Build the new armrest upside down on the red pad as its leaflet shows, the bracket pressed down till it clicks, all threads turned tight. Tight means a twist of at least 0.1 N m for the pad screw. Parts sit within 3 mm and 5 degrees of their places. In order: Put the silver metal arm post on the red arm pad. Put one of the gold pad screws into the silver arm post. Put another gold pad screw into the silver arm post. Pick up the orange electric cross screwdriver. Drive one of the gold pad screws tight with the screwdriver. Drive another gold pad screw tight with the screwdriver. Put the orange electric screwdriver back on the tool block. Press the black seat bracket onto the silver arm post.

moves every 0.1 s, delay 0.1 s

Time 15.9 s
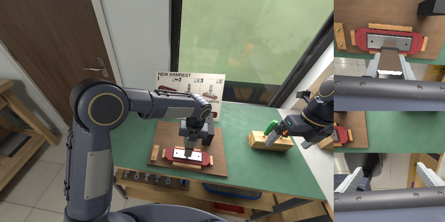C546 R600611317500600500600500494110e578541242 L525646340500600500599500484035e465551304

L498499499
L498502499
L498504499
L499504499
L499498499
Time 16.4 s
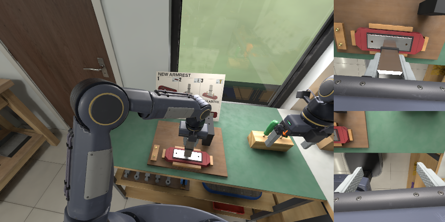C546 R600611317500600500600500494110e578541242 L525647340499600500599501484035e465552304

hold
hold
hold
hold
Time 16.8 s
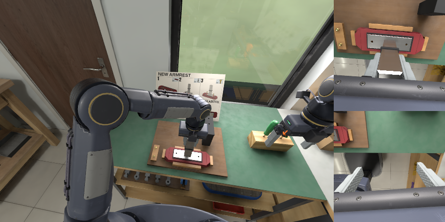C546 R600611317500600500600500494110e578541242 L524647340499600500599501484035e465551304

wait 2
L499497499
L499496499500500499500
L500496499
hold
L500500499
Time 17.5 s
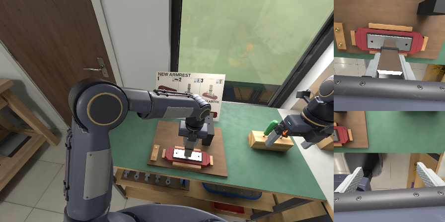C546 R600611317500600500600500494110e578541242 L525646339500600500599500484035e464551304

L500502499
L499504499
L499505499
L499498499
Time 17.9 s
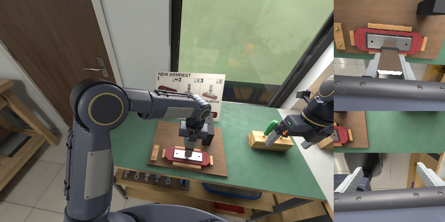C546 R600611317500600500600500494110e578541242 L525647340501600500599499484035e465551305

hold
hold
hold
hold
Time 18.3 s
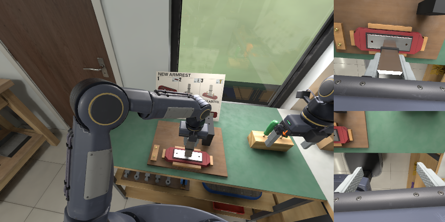C546 R600612317500600500600500494110e578541242 L525647339500600500599500484035e465551304

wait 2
L499497499
L498496499
hold
L498498500
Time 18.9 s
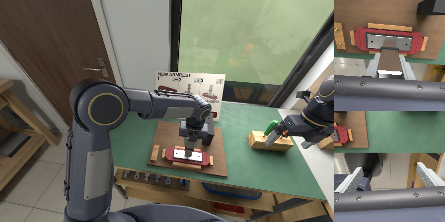C546 R600611317500600500600500494110e578541242 L525646339500600500599500484035e465551304

L498501500500499500500
L498503499
L499504499
L499503499
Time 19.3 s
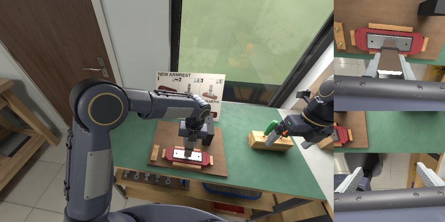C546 R600611317500600500600500494110e578541242 L524647340500600500599500485035e465551304

hold
L499498499
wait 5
L499499499500500500517
hold
hold
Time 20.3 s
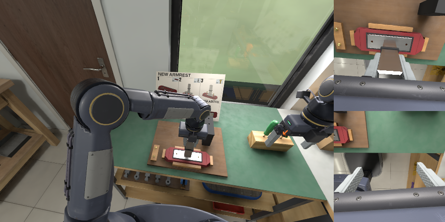C546 R600611317500600500600500494110e578541242 L525648340500600500599500485035e465552304

hold
hold
hold
L498499495
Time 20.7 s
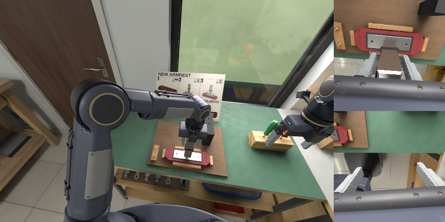C546 R600611317500600500600500494110e578541242 L525648340500600500599500485052e465552304

L496498487
L494496478
L490495471
L484496473
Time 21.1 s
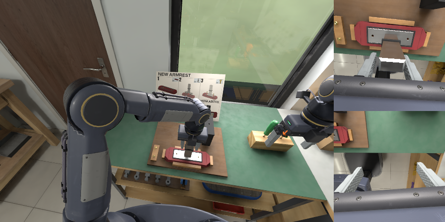C546 R600611317500600500600500494110e578541242 L523647334500600500599500485052e464550302

L475500484
L465505496501497501476
L455508505503491502500
L449510510506483503500
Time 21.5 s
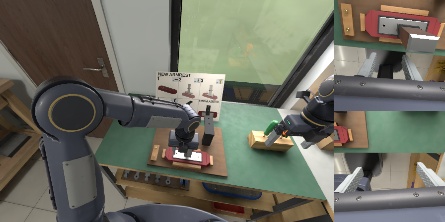C546 R600611317500600500600500494110e578541242 L512648329499600501599501488052e457545297

L446511512509476504500
L449514513510474504500
L455520514511474504500
L463528514511474503500
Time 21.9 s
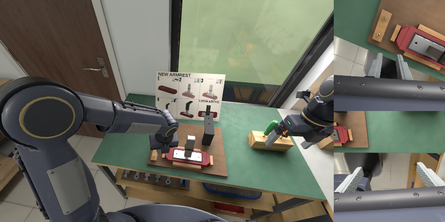C546 R600611317500600500600500494110e579541242 L491653334492599512598505521028e450542291

L473536514512475502500
L485536512511478501500
L494529509509483501500
L498519505506489500500
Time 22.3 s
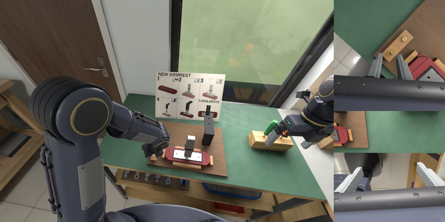C546 R600611317500600500600500494110e579541242 L481667340484596523585502553028e461545294

L499509502503495500500
L499503500
hold
hold
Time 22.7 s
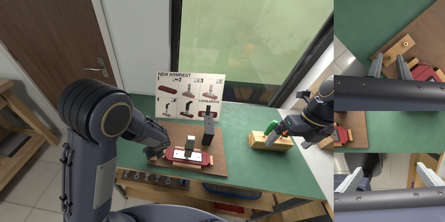C546 R600611317500600500600500494110e579541242 L481671341482595525581500559028e469547295

hold
L499505499
L499510499
L499513498
L499511498
L499507498
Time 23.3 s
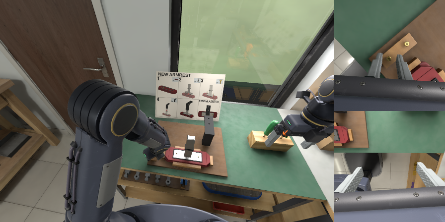C546 R600611317500600500600500494110e578541242 L481675341482595525581500559028e472549297

hold
hold
L499500500500500500472
hold
hold
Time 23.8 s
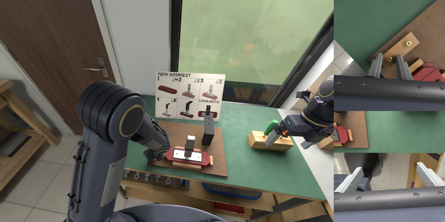C546 R600611317500600500600500494110e578541242 L481677341482595525581500559028e474550298

hold
hold
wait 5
L500500499
hold
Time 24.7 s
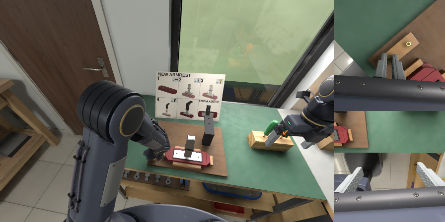C546 R600611317500600500600500494110e578541242 L481677341482595525581500559010e474550298

hold
hold
L499491500
L500482499
L502476495e479488489
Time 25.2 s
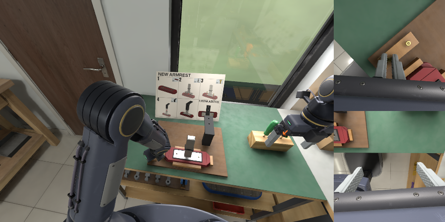C546 R600611317500600500600500494110e578541242 L481676341482595525581500559010e473549297

L506476490e482488486
L513482480e494490483
L522489471e506493481
L530493464e514495480
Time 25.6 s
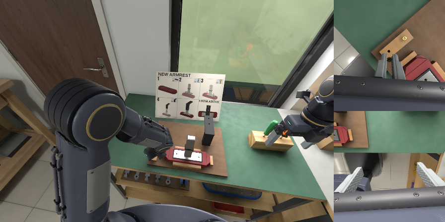C546 R600611317500600500600500494110e579541242 L484667337482595525581500559010e467545291

L535495463e517498481
L541496466e521501485
L545497473500499500500e524505489
L548498482500494499500e529509495
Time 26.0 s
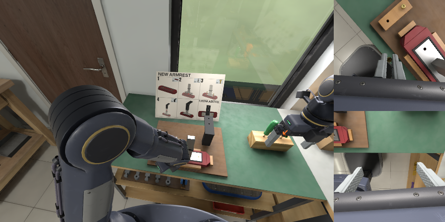C546 R600611317500600500600500494110e579541243 L499664323481595525581500559010e474543284

L551499487499489499500
L552499490499486499500
L550500492500486499500
L543501500500488499500
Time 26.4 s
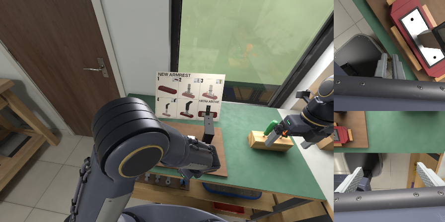C546 R600612317500600500600500494110e578541242 L520664317478595522572500569010e487548282

L534501510500490500500
L523502525500489500500
L514502537501488500500
L507503542501489499500
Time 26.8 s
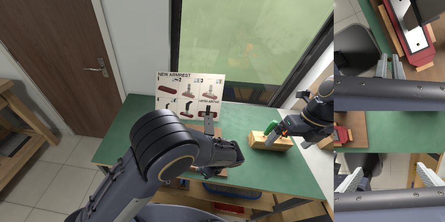C546 R600612317500600500600500494110e578541243 L535665321475595518560500580010e497556285

L503503539501491499500
L501504528500495500500
L501506516500498500500
L500505506
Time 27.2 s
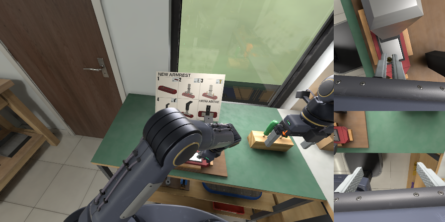C546 R600612317500600500600500494110e578541242 L537666336473595515548500588010e501563293

L499502501
hold
L499500499
hold
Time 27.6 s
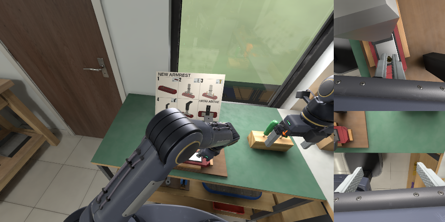C546 R600612317500600500600500494110e578541242 L538668338473595515548500588010e501565294

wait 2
L499501499
L499502499
L499504499
L499504499
L499505499
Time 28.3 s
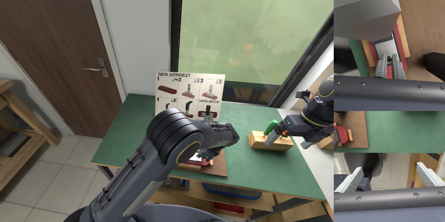C546 R600612317500600500600500494110e578541242 L538669338473595515548500588010e502565294

L499505499
L499505499
L499503500
hold
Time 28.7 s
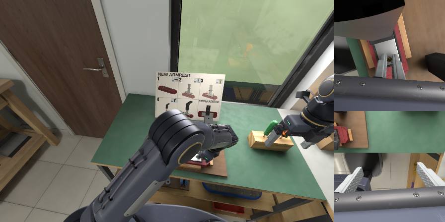C546 R600612317500600500600500494110e578541242 L538671338473595515548500588010e503566295

hold
L499499499500500500511
hold
hold
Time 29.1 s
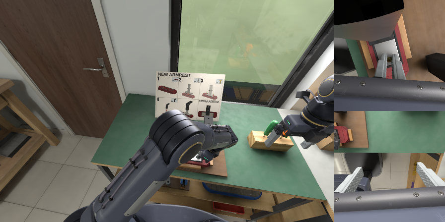C546 R600612317500600500600500494110e578541242 L538672338473595515548500588010e503567295

hold
L499498499
L499492498
L498484495
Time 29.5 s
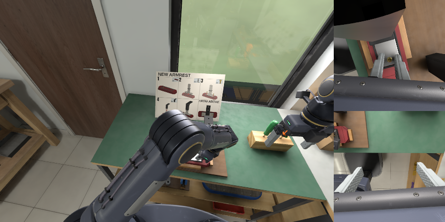C546 R600612317500600500600500494110e578541242 L538672338473595515548500588021e503566295

L497482485500501500500e490486492
L495486474500504500500
L491490465497515498500
L487493461493527497507
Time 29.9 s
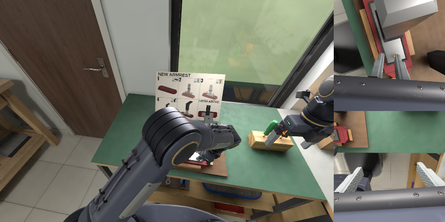C546 R600612317500600500600500494110e578541242 L537666332473595515550500587021e500561291

L477495469492533497500
L468496481493534497500
L460498496494535496500
L457499505495537496500
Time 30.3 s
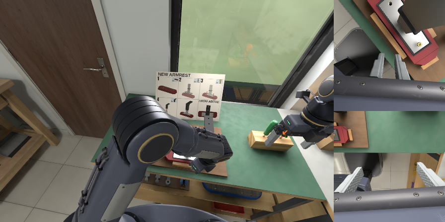C546 R600612317500600500600500494110e578541243 L528664320484598515582504557021e486551289

L454499510496539496500
L455499511497539496500
L455500514499540496500
L458501517501539496500
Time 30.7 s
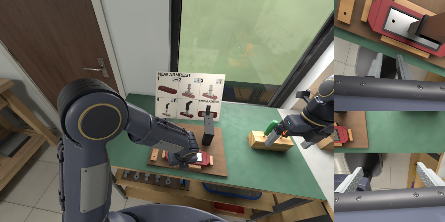C546 R600612317500600500600500494110e578541242 L510663324499599514600501506028e464546295

L461502524502540496500
L465504530503540496500
L471505536505540496500
L475506540507539496500
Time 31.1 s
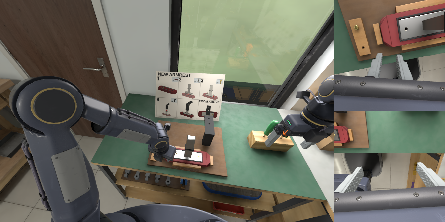C546 R600611317500600500600500494110e579541242 L495665333513598513587495452028e443547300

L480506538507536496500
L483507535507533496500
L489509524506524497500e472524516
L494512513505515498500
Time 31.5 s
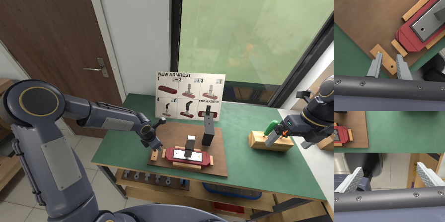C546 R600611317500600500600500494110e579541242 L486667349525596512552497414028e426557308

L498510503
L499505500501502500500
L500501499
hold
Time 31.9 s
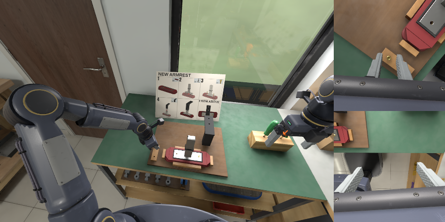C546 R600611317500600500600500494110e579541242 L485671352529595512539500408028e422562312

hold
L499505500
L499510499
L499512499
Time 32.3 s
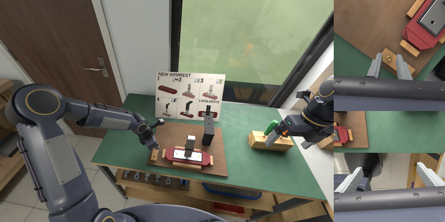C546 R600611317500600500600500494110e579541242 L485673353529595512539500408028e422562312

L499511499
L499507499
hold
hold
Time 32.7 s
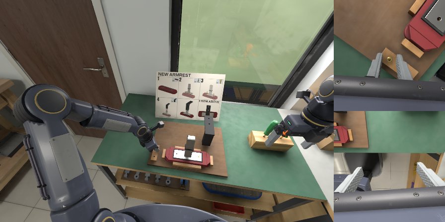C546 R600611317500600500600500494110e579541242 L484677353528595512540500408028e423564315

L500499499500500500472
hold
hold
hold
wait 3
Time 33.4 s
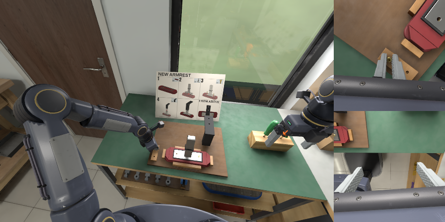C546 R600611317500600500600500494110e579541242 L485677353528595512540500408010e423564315

hold
L499490500
L500481499
L503474498
L509474495500501500500
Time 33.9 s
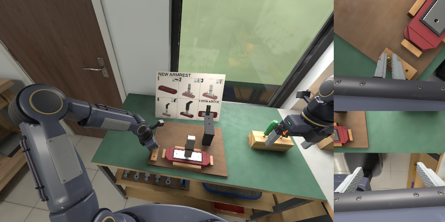C546 R600611317500600500600500494110e579541242 L484673353528595512540500408009e422562313

L519480492500504500500
L529489488500508500500
L539496484500510500500
L544498481500511500500
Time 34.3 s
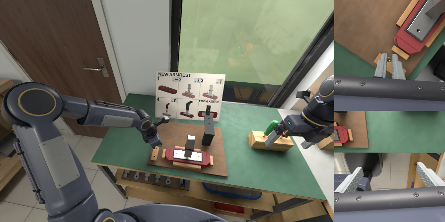C546 R600611317500600500600500494110e579541242 L492665350529595511534500406009e424559310

L542499482500510500500
L534501485500508499500
L523505490500505499500
L511507495
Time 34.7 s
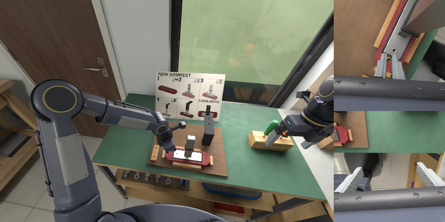C546 R600611317500600500600500494110e578541242 L509665343530595506521500402009e434560315

L504506497
L501503498
hold
hold
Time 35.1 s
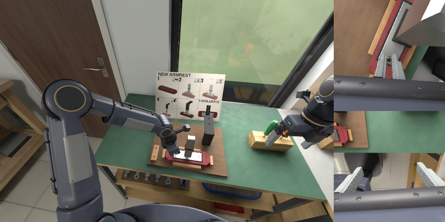C546 R600611317500600500600500494110e579541242 L512667342531595506519500402009e438561317

hold
L499501500
L499503500
L499504499
L499504499
